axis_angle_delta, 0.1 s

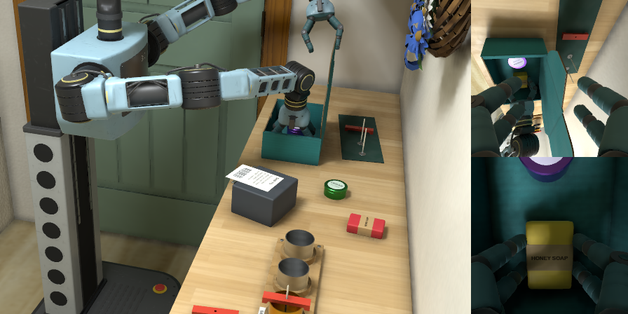R 536 104 24, 0 22 -98, 100 0 0, 47, tips 19 -31 131, 19 32 131, -19 32 131, -19 -31 131. L 577 345 241, 24 -46 -86, 97 12 21, 61, tips 19 39 131, 19 -38 131, -19 -38 131, -19 38 131. Base. Camera 673 -1438 785, -17 87 -47, 98 21 5

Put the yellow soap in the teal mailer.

right position: 0.0 0.0 0.0; gripper: 5.2; thumb: 0.0 -0.3 0.0; index: 0.0 0.3 0.0; middle: 0.0 0.4 0.0; ring: 0.0 -0.3 0.0
left position: 0.0 0.0 0.0; gripper: 6.1; thumb: 0.0 0.0 0.0; index: 0.0 0.0 0.0; middle: 0.0 0.0 0.0; ring: 0.0 0.0 0.0
base: 0.0 0.0 0.0
